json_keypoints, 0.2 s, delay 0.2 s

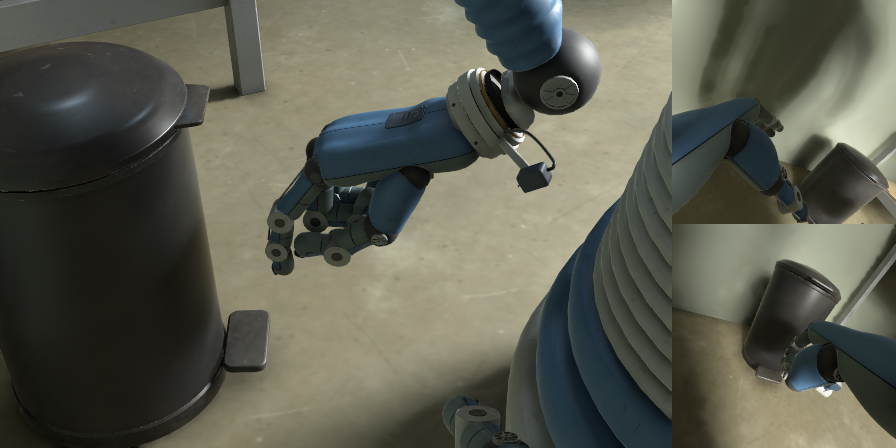R 357 -360 145, 29 -6 -96, 81 -52 28, 0, tips 39 113 164, 37 131 200, 9 64 104, -18 60 95. L 481 31 324, 19 -92 -35, -98 -15 -13, 154, tips 26 17 196, 37 -167 199, 7 -168 200, -22 -169 194. Camera 608 426 841, -24 -75 -61, -94 34 -5
{"right": {"points": [322.7, -352.6, 260.0, 349.3, -354.7, 142.5, 365.5, -365.0, 148.1], "thumb": [38.9, 112.8, 163.7], "index": [37.0, 130.8, 199.9], "middle": [9.4, 63.8, 104.0], "ring": [-18.1, 59.6, 95.3]}, "left": {"points": [458.5, 141.1, 365.3, 395.7, 17.9, 312.3, 565.9, 43.7, 335.1], "thumb": [26.4, 17.3, 196.4], "index": [37.1, -167.0, 198.5], "middle": [7.0, -167.6, 199.6], "ring": [-22.1, -168.6, 193.7]}}

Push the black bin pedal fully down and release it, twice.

{"right": {"points": [291.8, -340.7, 293.5, 277.7, -316.8, 162.2, 375.3, -379.1, 195.6], "thumb": [26.4, 3.9, 198.6], "index": [36.5, 147.7, 199.9], "middle": [9.9, 134.7, 198.9], "ring": [-21.4, 138.5, 193.4]}, "left": {"points": [458.6, 141.1, 365.0, 395.8, 17.9, 312.0, 566.0, 43.7, 334.9]}}
